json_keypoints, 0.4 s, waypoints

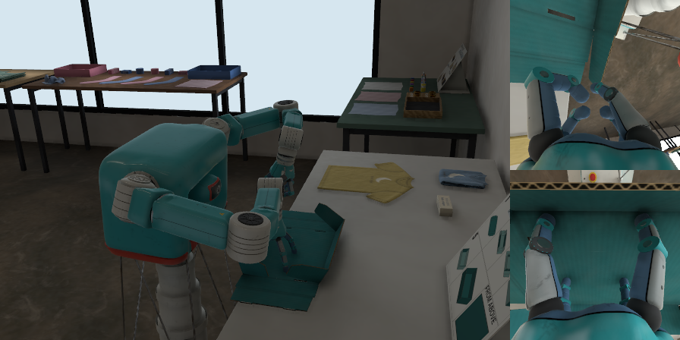R 336 -37 12, 0 0 -100, 71 70 0, 126, tips 0 -73 123, 73 0 123, 0 73 123, -72 0 123. L 278 244 83, -25 0 -97, -50 -85 13, 6, tips 0 0 123, 19 0 91, 0 -19 91, -19 0 91. Base. Camera 689 -1294 781, -28 89 -35, 96 28 -4
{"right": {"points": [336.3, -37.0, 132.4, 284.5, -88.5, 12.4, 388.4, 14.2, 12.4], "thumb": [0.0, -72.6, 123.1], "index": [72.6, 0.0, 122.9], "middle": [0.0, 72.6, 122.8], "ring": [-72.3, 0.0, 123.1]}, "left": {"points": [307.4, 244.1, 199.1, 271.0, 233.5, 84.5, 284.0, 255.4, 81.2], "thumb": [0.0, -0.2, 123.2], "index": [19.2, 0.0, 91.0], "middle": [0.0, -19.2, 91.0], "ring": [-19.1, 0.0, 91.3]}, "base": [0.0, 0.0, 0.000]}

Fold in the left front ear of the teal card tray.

{"right": {"points": [335.9, -37.5, 124.0, 287.4, -85.8, 3.9, 385.1, 10.5, 4.1], "thumb": [0.0, -65.8, 125.2], "index": [67.6, 0.0, 125.9], "middle": [0.0, 68.0, 125.1], "ring": [-69.3, 0.0, 123.9]}, "left": {"points": [283.1, 237.5, 192.9, 239.1, 228.9, 80.8, 257.5, 246.1, 75.3], "thumb": [0.0, 0.2, 123.2], "index": [19.4, 0.0, 90.9], "middle": [0.0, -19.3, 90.9], "ring": [-19.0, 0.0, 91.9]}, "base": [0.1, 0.0, 0.000]}
